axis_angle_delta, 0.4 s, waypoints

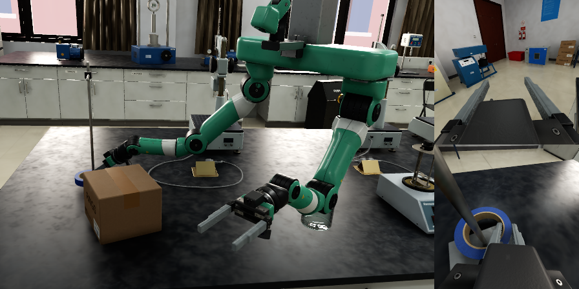R 369 -703 41, 27 -73 -62, -93 -36 2, 20. L 652 200 276, 99 0 -11, 0 -100 0, 80. Base. Camera 1192 630 711, -73 -60 -33, -65 75 6

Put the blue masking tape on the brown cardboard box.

right position: -1.9 3.1 14.8; rotation: -0.42 -0.05 -0.91 15.8; gripper: 0.0
left position: 0.0 0.0 0.0
base: 0.0 0.0 0.0
